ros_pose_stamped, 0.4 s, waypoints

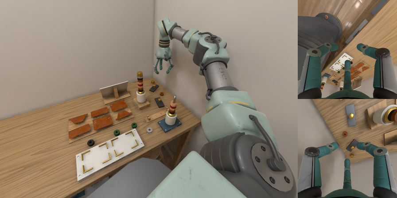R 553 -535 209, -1 0 -100, 89 45 -1, 55, tips 0 -36 146, 31 18 146, -31 18 146. L 277 281 302, 0 0 -100, 50 87 0, 55, tips 0 36 146, 31 -18 146, -31 -17 146. Base. Head -39 42. Camera 90 -53 557, 58 -47 -67, -63 -78 0
right_pose: {position: {x: 0.5533, y: -0.5350, z: 0.2095}, orientation: {x: -0.525, y: -0.851, z: 0.003, w: 0.003}}
right_gripper: {position: 0.0553}
right_thumb: {thumb_x: 0.0000, thumb_y: -0.0356, thumb_z: 0.1461}
right_index: {index_x: 0.0308, index_y: 0.0178, index_z: 0.1462}
right_middle: {middle_x: -0.0311, middle_y: 0.0178, middle_z: 0.1464}
left_pose: {position: {x: 0.2775, y: 0.2809, z: 0.3020}, orientation: {x: -0.257, y: -0.966, z: -0.001, w: 0.001}}
left_gripper: {position: 0.0552}
left_thumb: {thumb_x: 0.0000, thumb_y: 0.0357, thumb_z: 0.1462}
left_index: {index_x: 0.0307, index_y: -0.0180, index_z: 0.1463}
left_middle: {middle_x: -0.0310, middle_y: -0.0172, middle_z: 0.1460}
base: {forward: 0.0000, left: 0.0000, turn_left: 0.000}
head: {pan: -0.676, tilt: 0.729}

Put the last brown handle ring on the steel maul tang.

right_pose: {position: {x: 0.5510, y: -0.5513, z: 0.0480}, orientation: {x: -0.573, y: -0.819, z: 0.001, w: -0.001}}
right_gripper: {position: 0.0554}
right_thumb: {thumb_x: 0.0000, thumb_y: -0.0361, thumb_z: 0.1460}
right_index: {index_x: 0.0308, index_y: 0.0179, index_z: 0.1462}
right_middle: {middle_x: -0.0311, middle_y: 0.0176, middle_z: 0.1463}
left_pose: {position: {x: 0.2777, y: 0.2810, z: 0.3019}, orientation: {x: -0.257, y: -0.966, z: -0.001, w: 0.002}}
left_gripper: {position: 0.0550}
left_thumb: {thumb_x: 0.0000, thumb_y: 0.0358, thumb_z: 0.1462}
left_index: {index_x: 0.0308, index_y: -0.0181, index_z: 0.1462}
left_middle: {middle_x: -0.0311, middle_y: -0.0173, middle_z: 0.1460}
base: {forward: 0.0002, left: 0.0000, turn_left: 0.000}
